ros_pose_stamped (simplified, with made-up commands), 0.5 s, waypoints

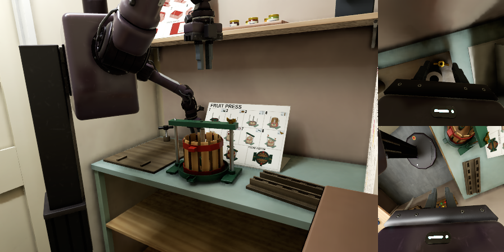R 333 -141 481, 0 0 -100, 99 12 0, 20. L 621 489 62, 25 4 -97, 18 -98 0, 57. Base. Camera -75 -865 495, 42 88 -23, 90 -44 -5
right_pose: {position: {x: 0.3333, y: -0.1408, z: 0.4813}, orientation: {x: -0.664, y: -0.748, z: -0.001, w: 0.000}}
right_gripper: {position: 0.0198}
left_pose: {position: {x: 0.6207, y: 0.4888, z: 0.0616}, orientation: {x: -0.987, y: -0.091, z: -0.129, w: 0.010}}
left_gripper: {position: 0.0571}
base: {forward: 0.0000, left: 0.0000, turn_left: 0.000}

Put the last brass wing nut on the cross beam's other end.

right_pose: {position: {x: 0.3334, y: -0.1414, z: 0.4813}, orientation: {x: -0.663, y: -0.748, z: -0.002, w: 0.000}}
left_pose: {position: {x: 0.6212, y: 0.4850, z: 0.0343}, orientation: {x: -0.987, y: -0.088, z: -0.130, w: 0.011}}
base: {forward: 0.0001, left: 0.0000, turn_left: 0.000}
